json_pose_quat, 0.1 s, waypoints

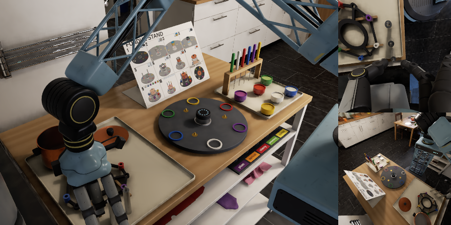R 517 416 142, -4 2 -100, -96 26 4, 32, tips 0 -29 176, 30 124 158, 0 27 178, -30 125 157. Camera 71 637 727, 55 -61 -57, -74 -67 0
{"arm": {"position": [0.517, 0.416, 0.142], "rotation": [0.009, 0.608, -0.794, -0.021], "gripper": 0.032, "thumb": [0.000, -0.029, 0.176], "index": [0.030, 0.124, 0.158], "middle": [0.000, 0.027, 0.178], "ring": [-0.030, 0.125, 0.157]}}

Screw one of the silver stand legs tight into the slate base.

{"arm": {"position": [0.519, 0.416, 0.111], "rotation": [0.008, 0.608, -0.794, -0.022], "index": [0.030, 0.125, 0.157], "middle": [0.000, 0.027, 0.177]}}
